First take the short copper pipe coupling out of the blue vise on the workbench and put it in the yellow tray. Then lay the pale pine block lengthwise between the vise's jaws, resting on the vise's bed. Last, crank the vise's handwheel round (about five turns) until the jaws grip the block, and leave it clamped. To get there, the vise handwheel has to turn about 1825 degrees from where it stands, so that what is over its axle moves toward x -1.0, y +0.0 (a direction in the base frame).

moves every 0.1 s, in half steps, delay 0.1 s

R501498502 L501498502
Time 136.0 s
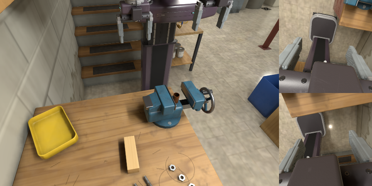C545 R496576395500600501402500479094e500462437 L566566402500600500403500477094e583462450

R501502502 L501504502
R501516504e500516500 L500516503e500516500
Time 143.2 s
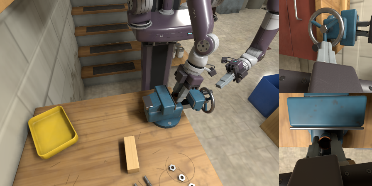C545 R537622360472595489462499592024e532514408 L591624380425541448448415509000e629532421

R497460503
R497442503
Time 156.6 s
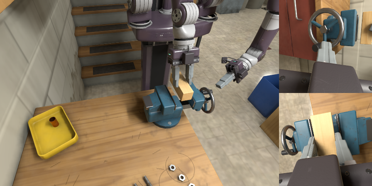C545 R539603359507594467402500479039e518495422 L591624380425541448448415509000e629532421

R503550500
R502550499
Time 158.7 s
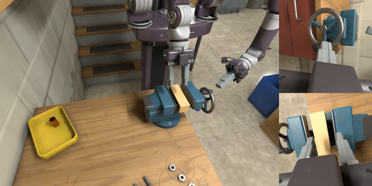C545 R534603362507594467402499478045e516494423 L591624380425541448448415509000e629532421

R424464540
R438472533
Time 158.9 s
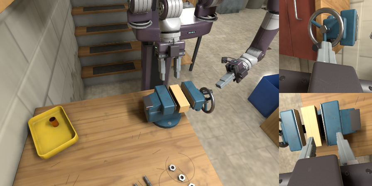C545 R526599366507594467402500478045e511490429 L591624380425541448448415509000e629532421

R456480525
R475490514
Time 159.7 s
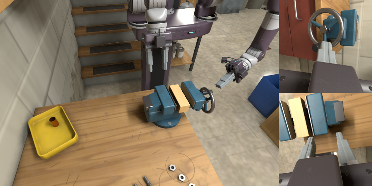C545 R517594371506594467402499479045e506486436 L591624380425541448448415509000e629532421

L458510492
L454530503
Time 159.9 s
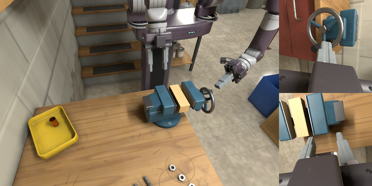C545 R517594371506594467402499479045e506486436 L588624379425541448448415509000e628532420

L464552516
L479576516
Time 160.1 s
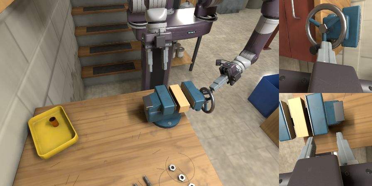C545 R517594371506594467402499479045e506486436 L584628380425541448448415509000e624535418

L492592499
L505586463
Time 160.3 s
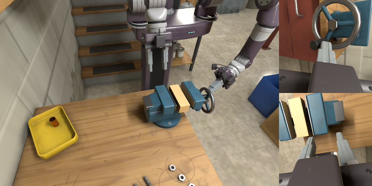C545 R517594371506594467402499479045e506486436 L582636380425540448448415509000e624542416

L513568430
L520532405
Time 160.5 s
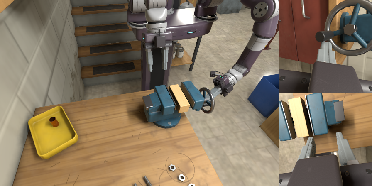C545 R517594371506594467402499479045e506486436 L583645376424540448449415509000e624552414

L522500401
L520456411
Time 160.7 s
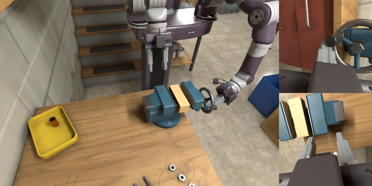C545 R517594371506594467402499479045e506486436 L585648365424540449449415509000e622557412

L516422433
L503404473
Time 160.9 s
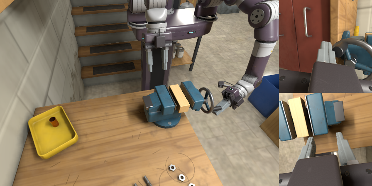C545 R517594371506594467402499479045e506486436 L587642357425540448448415509000e622557411

L489402515
L478414557500500500500
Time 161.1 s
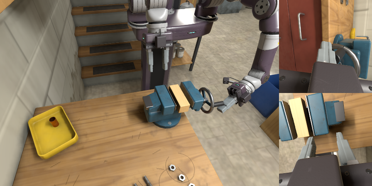C545 R517594371506594468402499479045e506486436 L588633356425541448448415508000e621548411

L470436585
L468468594
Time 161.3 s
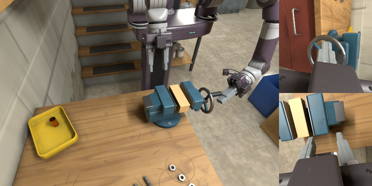C545 R517594371506594468402499479045e506486436 L586626363425542448447415508000e621538414

L468504597
L475552583
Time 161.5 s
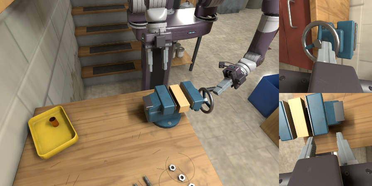C545 R517594371506594467402499479045e506486436 L583623371426541447447415509000e621533416

L482582561
R500498503 L493596525
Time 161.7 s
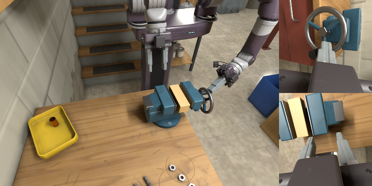C545 R517594371506594468402499479045e506486436 L581630378425541447448415509000e621536416

L504590478
L513576438
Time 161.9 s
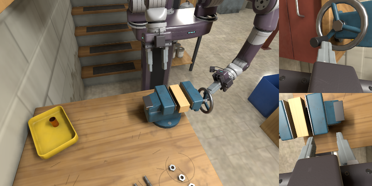C545 R517594372506594467402499479045e506486436 L581639378425540447448415510000e622546415

L517558419
L520506405
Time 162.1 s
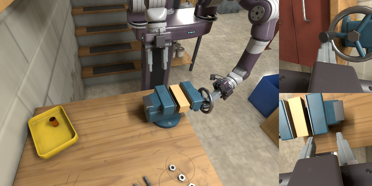C545 R517594372506594467402499479045e506486436 L581646374424540448449415509000e622555413

L519464412
L516428427
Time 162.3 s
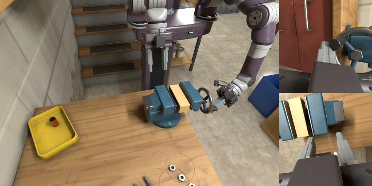C545 R517594371506594467402499479045e506486436 L584646362424540449449415509000e621558411

R500498503 L509408452
L494404500
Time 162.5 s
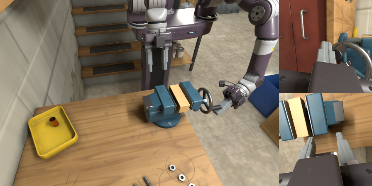C545 R517594371506594467402499479045e506486436 L586639355425541448448415508000e621554410

L480414547
L470432585
